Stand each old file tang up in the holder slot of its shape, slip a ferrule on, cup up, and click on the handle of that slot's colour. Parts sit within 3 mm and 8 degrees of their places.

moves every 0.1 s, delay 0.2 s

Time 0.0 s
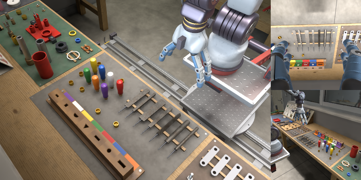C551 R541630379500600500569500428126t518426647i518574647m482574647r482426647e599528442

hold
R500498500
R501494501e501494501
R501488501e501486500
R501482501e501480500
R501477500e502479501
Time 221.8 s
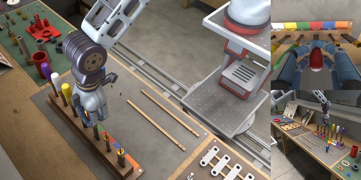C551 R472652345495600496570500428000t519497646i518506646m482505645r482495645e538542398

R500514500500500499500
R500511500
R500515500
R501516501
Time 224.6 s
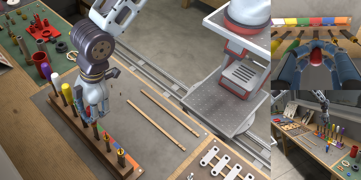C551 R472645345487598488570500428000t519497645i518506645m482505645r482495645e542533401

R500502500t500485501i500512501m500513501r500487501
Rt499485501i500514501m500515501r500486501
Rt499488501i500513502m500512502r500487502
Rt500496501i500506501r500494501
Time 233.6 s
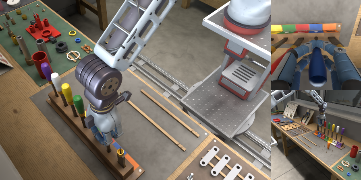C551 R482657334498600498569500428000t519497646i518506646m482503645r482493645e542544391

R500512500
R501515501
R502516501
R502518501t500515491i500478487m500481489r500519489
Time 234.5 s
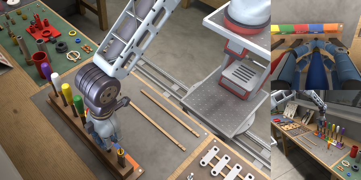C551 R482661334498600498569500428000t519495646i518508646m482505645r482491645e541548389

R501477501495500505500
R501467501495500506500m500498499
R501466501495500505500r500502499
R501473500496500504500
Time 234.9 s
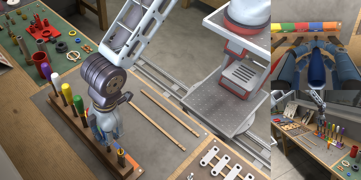C551 R482654334492599493569500428000t519495645i518508646m482505645r482491645e543542391

R500480500497500503500
R500490500498500502500t499510495i500486493m500487494r500513494
Rt499518491i500475486m500476486r500524487
R500499500t499521488i500471482m500472482r500528483
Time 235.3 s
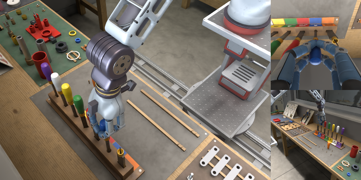C551 R483644334487598487569500428000t519495645i518508646m482505645r482491645e548532396

Ri500471482
Rt499520488m500473483
hold
hold
R499503499t500521489i500470482r500527484
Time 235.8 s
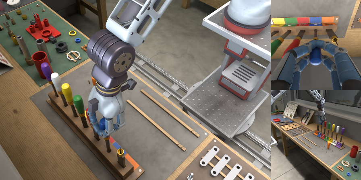C551 R483644334487598487569500428000t519497645i518507645m482504645r482493644e548531396

R499506499
R500507499t499512493i500479489m500483490r500518490
R500506499t499496498i500497497m500501498r500501498
Rt499484501i500511501m500515502r500488502
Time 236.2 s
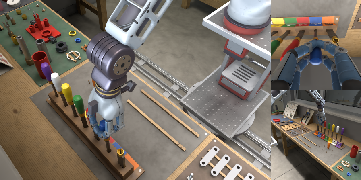C551 R482645334487598487569500428000t519497645i518507646m482504645r482494645e548532396

Rt499485501i500513501m500516502r500487502
Rt500487502i500512502r500487502
R500501500t500494501m500506501r500493501
Rt500499500r500498500
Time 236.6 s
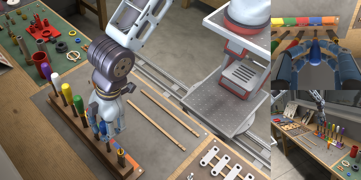C551 R482646334487598487569500428018t518482646i518516646m482517646r482483646e547533395

hold
Rt500501500r500501500
hold
R500499500
R500494500
R500486501
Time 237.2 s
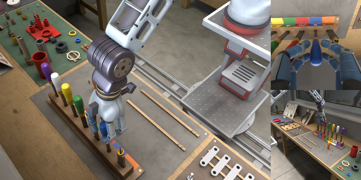C551 R482647334487598487569500428023t518480646i518520646m482520647r482480646e547533395

R500474502
R498466506t500501500i500499500m500499500r500501500
R494469520t500503499i500495499m500495499r500505499
R490480535t500501500i500499500m500499500r500501500
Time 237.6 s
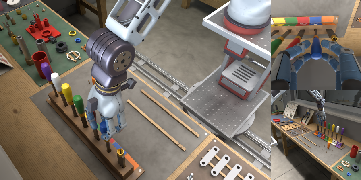C551 R482641334487598487569500428023t518480646i518520647m482520647r482480646e549530397

R488496549
R486510558
R485518562
R485522561501500500500
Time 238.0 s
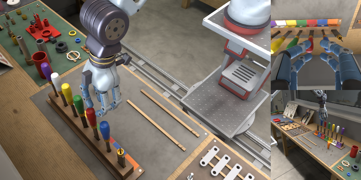C551 R478633351486598487569500428020t518481646i518518646m482518646r482482646e549521409

R485525559
R486528558
R486530558
R486532556
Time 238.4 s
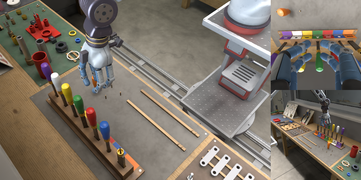C551 R472641374487598487570500428021t518481646i518518646m482518647r482482646e544521417

R488535551
R490536544
R493530530
R496520517
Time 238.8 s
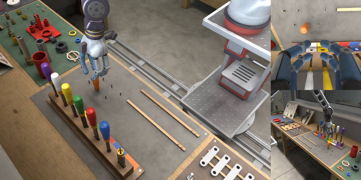C551 R466655398487598487570500428021t518481646i518518646m482518647r482482646e535525428

R498510507
hold
hold
hold
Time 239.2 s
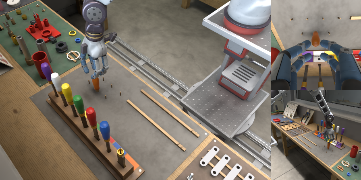C551 R464665407487598487570500428021t518481646i518518646m482518647r482482646e529531432

hold
R501505500
R501512500
R501521500
R501526500t500501500i500499500m500498500r500501500
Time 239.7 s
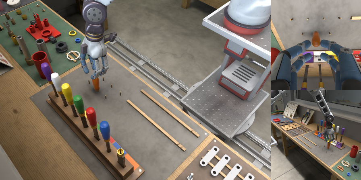C551 R464665407486598488569500428021t518481646i518518646m482518647r482482646e529531431

R500522500500501500500t500505500i500495500m500495500r500504500
R500513500
R500505500t500505500i500495500m500495500r500504500
Rt500505500i500495500m500495500r500504500
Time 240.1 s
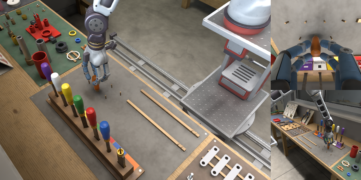C551 R464675407487598488569500428018t518483646i518517646m482517647r482483646e525537430

Rt500505500i500495500m500495500r500504500
Rt500505500i500495500m500495500r500504500
Rt500505500i500495500m500495500r500505500
Rt500505500i500495500m500499500r500505500
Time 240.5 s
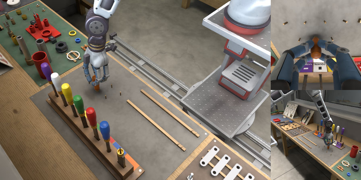C551 R464676407486598488569500428005t518490646i518511647m482511647r482487646e524538430

Rt500501499i500499499m500498499r500501499
Rt500508496i500488494m500486494r500512495
Rt500516491i500477486m500475486r500523487
Rt500521488i500470481m500469481r500529482
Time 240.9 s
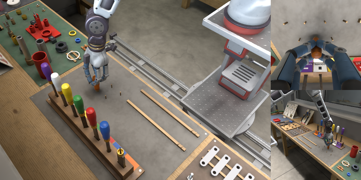C551 R464676407486598488569500428000t519493647i518508647m482509647r482491647e524538430

Ri500470481r500528482
hold
R499499500i500471482
R499495500
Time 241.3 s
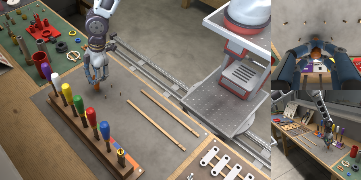C551 R464676407487598488569500428000t519495645i518506645m482504645r482494645e524538430

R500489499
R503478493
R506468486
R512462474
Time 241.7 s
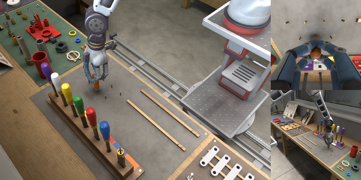C551 R465671406487598488569500428000t519496645i518506645m482504645r482494645e527535430

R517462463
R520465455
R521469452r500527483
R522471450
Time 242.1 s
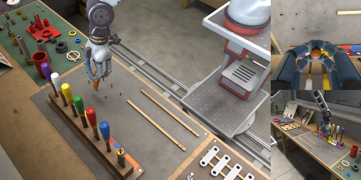C551 R470657394486598488569501428000t519495645i518505645m482504645r482494645e534526426

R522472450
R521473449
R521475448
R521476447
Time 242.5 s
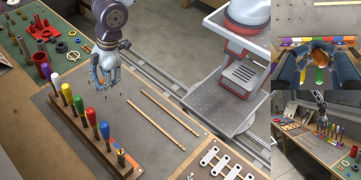C551 R480645373486598488569501427000t519496645i518504645m482504645r482494645e545519417

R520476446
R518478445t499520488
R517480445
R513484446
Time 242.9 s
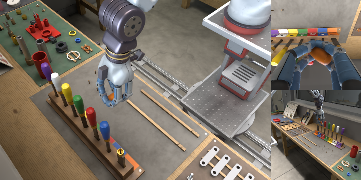C551 R489634350486598488569501427000t519495646i518504645m482504645r482494645e554517408

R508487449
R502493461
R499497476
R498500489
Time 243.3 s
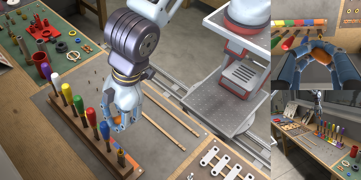C551 R494627327487598488569501427000t519495646i518504645m482504645r482494645e558522397

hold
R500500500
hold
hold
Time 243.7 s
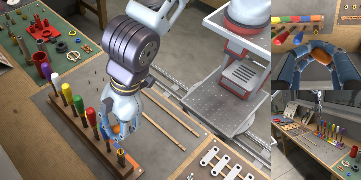C551 R493627323487598488569500427000t519495646i518504645m482504645r482494645e557525394

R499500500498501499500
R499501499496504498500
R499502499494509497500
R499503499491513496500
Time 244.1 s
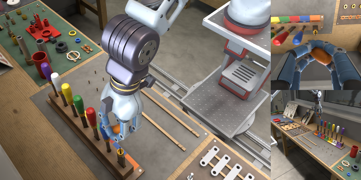C551 R493627323487598486568498427000t519495646i518504645m482504645r482494645e557525394

R499503499489515495500
R499503499488516494500
R499503499488517494500
R499504500488517494500
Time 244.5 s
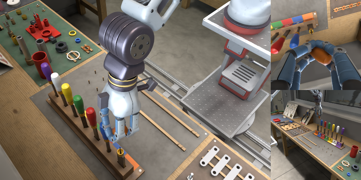C551 R493628322490596475552483416000t519495646i518504645m482504645r482494645e556524397

R499505500487517494500
R499505501487517494500
R500505501488516494500
R500505501488516495500
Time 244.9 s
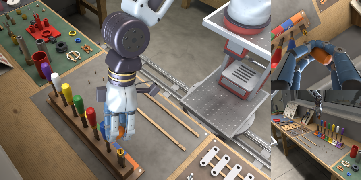C551 R492630321490590458523461411000t519495646i518504645m482504645r482494645e555521401

R500506501488517495500
R501506502488517494500
R501506502488516494500
R501505502489514495500
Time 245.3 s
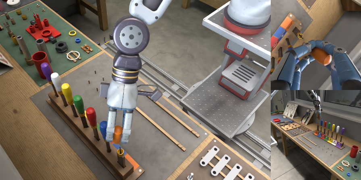C551 R492632321486583447501446416000t519495646i518504645m482504645r482494645e554520403

R500504501493510497500
R500502501496506498500
hold
R500500500499501499500
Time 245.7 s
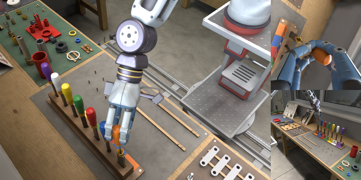C551 R492634322481577439483436425000t519495646i518504645m482504645r482494645e554520404

hold
hold
R501501500
R501503500
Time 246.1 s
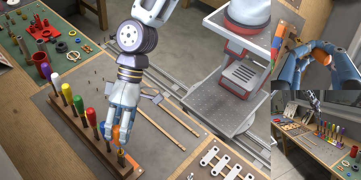C551 R492634322480576438481435426000t519495646i518504645m482504645r482494645e554520404

R501505500
R501507500
R501506500
R501505500
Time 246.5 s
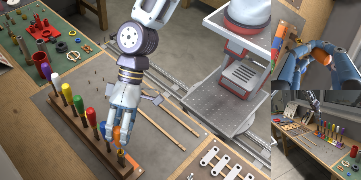C551 R493636322481576438481435426000t519495646i518504645m482504645r482494645e554520404

R501505500
R500507500
R500506500
R500505500
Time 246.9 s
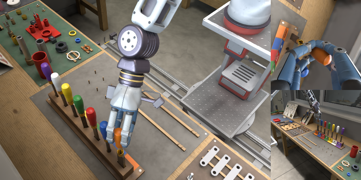C551 R493638322481576438481435426000t519495646i518504645m482504645r482494645e553522403

hold
R500501500
hold
hold
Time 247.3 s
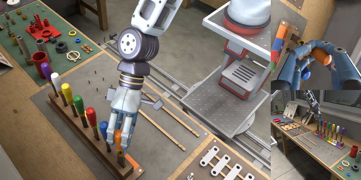C551 R493640322481576438481435426000t519495646i518504645m482504645r482494645e552523402

R500503500
R500506500
R500510501
R500512501
R500513501
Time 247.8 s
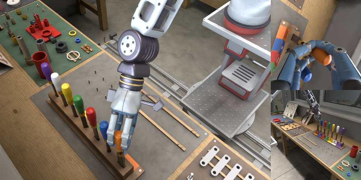C551 R493642322481576438481435426000t519495646i518504645m482504645r482494645e551524402

R500510500
R500505500502500500500
R500501499504500499500
R500499499506499498500
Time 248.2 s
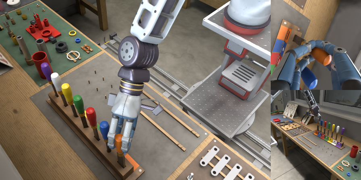C551 R493647322481577439481436425000t519495646i518504645m482504645r482494645e550527400

R500499500509499497500
R500499499510498497500
R499499499510498497500
R499500499512499496500
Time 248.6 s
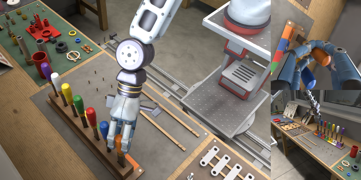C551 R493646322484583447480444419000t519495646i518504645m482504645r482494645e550527399

R500500499514499495500
R500501499517497495500
R499500500519496496500
R499500500521495496500
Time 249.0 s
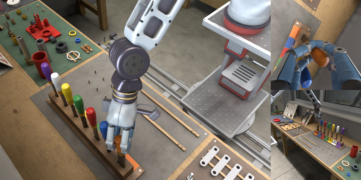C551 R493647322491592463480462410000t519495646i518504645m482504645r482494645e551529396

R499500499521493497500
R499500499520491498500
R499500500518489498500
R500500499516486499500
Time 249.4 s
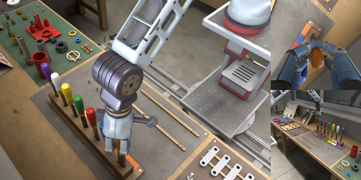C551 R493647322497600492487492401000t519495646i518504645m482504645r482494645e550537389

R500501499513484500500
R501500499509482500500
R501501500506480500500
R500500500502478500500
